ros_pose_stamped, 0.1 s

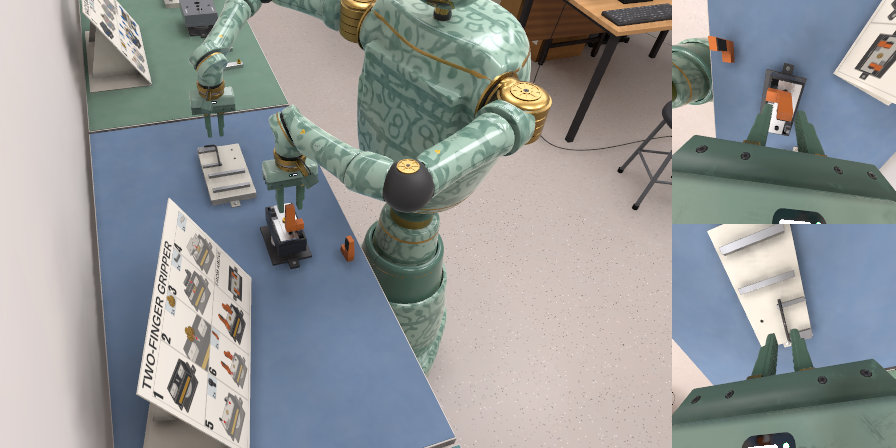R 382 -414 118, 1 0 -100, 92 -39 1, 20. L 410 -29 162, 1 2 -100, 94 -34 0, 32. Base. Camera 948 716 1040, -47 -52 -71, -78 62 7
right_pose: {position: {x: 0.3815, y: -0.4145, z: 0.1178}, orientation: {x: 0.834, y: 0.552, z: 0.006, w: 0.001}}
right_gripper: {position: 0.0195}
left_pose: {position: {x: 0.4097, y: -0.0289, z: 0.1621}, orientation: {x: -0.818, y: -0.575, z: -0.010, w: 0.006}}
left_gripper: {position: 0.0323}
base: {forward: 0.0000, left: 0.0000, turn_left: 0.000}

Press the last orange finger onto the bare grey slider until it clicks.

right_pose: {position: {x: 0.3815, y: -0.4142, z: 0.1179}, orientation: {x: 0.834, y: 0.552, z: 0.005, w: 0.002}}
left_pose: {position: {x: 0.3963, y: -0.0157, z: 0.1906}, orientation: {x: -0.870, y: -0.493, z: -0.007, w: 0.006}}
base: {forward: 0.0000, left: -0.0001, turn_left: 0.000}
